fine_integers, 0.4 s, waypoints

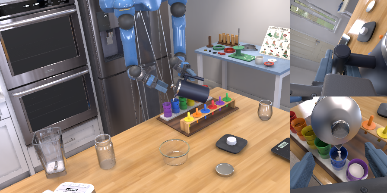R 480 -183 196, 56 63 -53, 80 -58 16, 94. L 590 -45 269, 99 -7 -15, -16 -28 -95, 24. Base. Camera 2049 -1092 1049, -81 39 -44, 48 87 -11
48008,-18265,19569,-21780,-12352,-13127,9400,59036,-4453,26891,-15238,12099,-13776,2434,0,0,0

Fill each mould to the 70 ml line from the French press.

47869,-18272,19638,-21690,-12391,-13060,9400,58639,-4421,27281,-15170,12007,-13643,0,-5,15,3
